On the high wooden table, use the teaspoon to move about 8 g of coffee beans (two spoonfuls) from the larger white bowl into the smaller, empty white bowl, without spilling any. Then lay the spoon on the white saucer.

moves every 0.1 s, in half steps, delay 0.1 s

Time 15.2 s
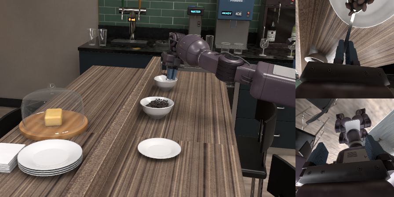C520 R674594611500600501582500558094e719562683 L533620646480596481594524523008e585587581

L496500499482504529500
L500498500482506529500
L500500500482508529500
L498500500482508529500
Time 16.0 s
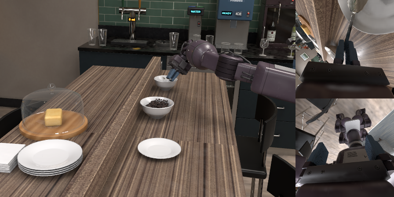C520 R674594611500600501582500558094e719562683 L532619646440571462576565502008e585586580

L500496500484510528500
L498496500484510528500e500492500
L498496500486510530500
L498496500486510530500
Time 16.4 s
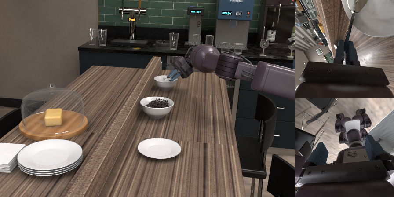C520 R674594611500600501582500558094e719562683 L532619646424551460559580488008e585585580

L498496500486512530500
L498496502490510528500
L500496502493508521500
L500498502494506513500
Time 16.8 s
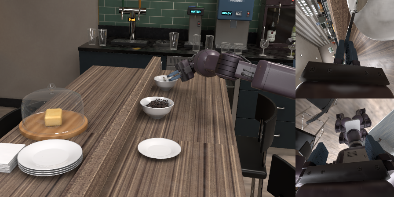C520 R674594611500600501582500558094e719562683 L532618647413532463542588477008e585585579

hold
hold
L504492497503498494500
L505484495504494485500
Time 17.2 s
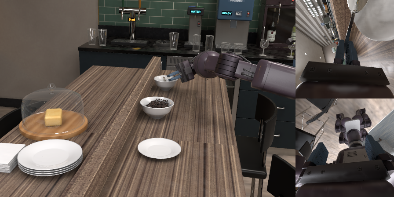C520 R674594611500600501582500558094e719562683 L532617646412531463541588476008e585585579

L507474493509490477500
L509470489510488470500
L507468475510488468500
L502472457506488467500
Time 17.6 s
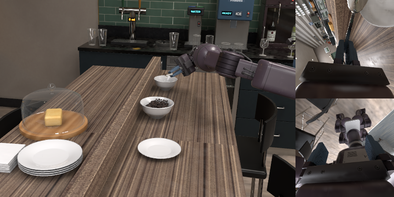C520 R674594611500600501582500558094e719562683 L533611644423550459559580486008e584581577

L493480428500490468500e487474443
L486486405496492468500
L480488392494492469500
L479490390494492467500
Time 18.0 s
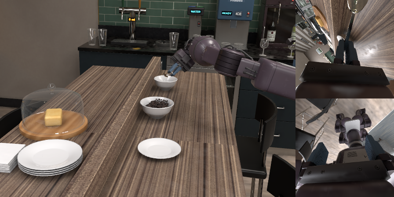C520 R674594611500600501582500558094e719562683 L531607625440565454577563489008e581577562

L480492392494490467500
L482490391492490469500e495482428
L481488389492488469500e501476433
L482486391492488469500e502482439
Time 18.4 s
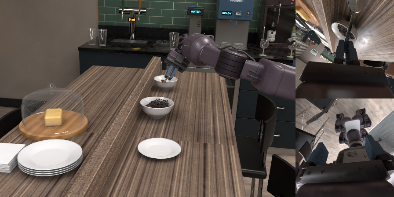C520 R674594611500600501582500558094e719562683 L526605602460574447590543492008e579574546

L482488391490488471500e503482447
L482492391490486471500e508474453
L482490391490486471500e513464458
L481488389490486471500e514464466
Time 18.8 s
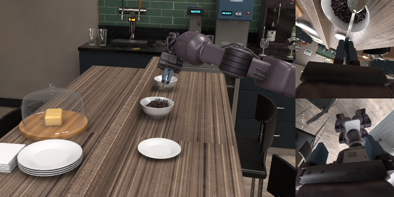C520 R674594611500600501582500558094e719562683 L522603579482577438598522498008e581568536

L482490391488484471500e513468476
Re502498500 L482494395488484473500e510474487
L485506417487488479500e507488495
L488520443488492485500e496502503
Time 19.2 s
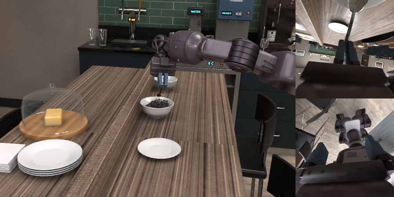C520 R674594611500600501582500558094e720561683 L519602557503573432600503508008e583563532

L493532475491496491500
L497538494496498497500
L501534506
L501530510
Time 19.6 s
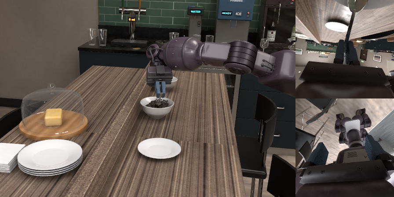C520 R674594611500600501582500558094e720562683 L518609554507570429599500510008e582566534

L500530512502500502500
L498532512504500501500
L498530514506500501500
L498526518510500501500
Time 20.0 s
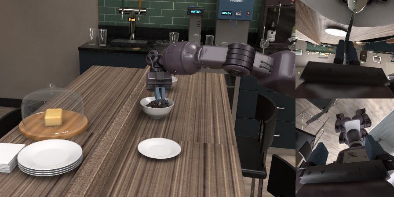C520 R674594611500600501582500558094e720562683 L517616557507572430600500510008e581568535

L499526522516500502500
L497526523523500503500
L497522523527500503500
L499518522531500502500
